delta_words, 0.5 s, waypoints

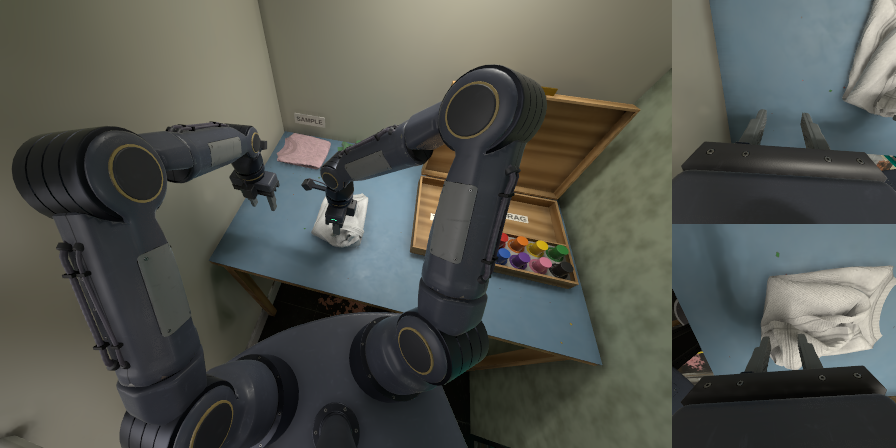R 9 631 406, 0 100 0, 26 0 96, 39. L -210 584 447, 0 100 0, 96 0 -26, 49. Base. Head -15 57. Camera 705, 0 84 54, 100 0 0

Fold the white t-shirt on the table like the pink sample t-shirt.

R right 4 down 35 tipaway 0 L right 0 B500500500 E501500
